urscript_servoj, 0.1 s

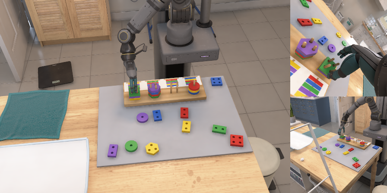R joints 3 28 -53 120 82 48 -110, 384 -258 857, 0 0 -100, 100 -1 0, 64, tips 12 1 104, 18 78 105, 3 78 106. Torso joints 493. Base. Camera 1427 -249 1813, -71 3 -70, 9 99 -5
servoj([0.0504, 0.4854, -0.9337, 2.0957, 1.4281, 0.8444, -1.9261])
rq_move(51)
set_thumb([0.012, 0.001, 0.104])
set_index([0.018, 0.078, 0.105])
set_middle([0.003, 0.078, 0.106])
set_torso([0.493])
set_base([0.000, 0.000, 0.0000])

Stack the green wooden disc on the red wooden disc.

servoj([-0.0330, 0.4390, -0.9889, 1.9839, 1.2726, 0.8427, -1.6605])
rq_move(39)
set_thumb([0.012, -0.001, 0.104])
set_index([0.018, 0.080, 0.105])
set_middle([0.003, 0.079, 0.105])
set_base([0.000, 0.000, 0.0001])
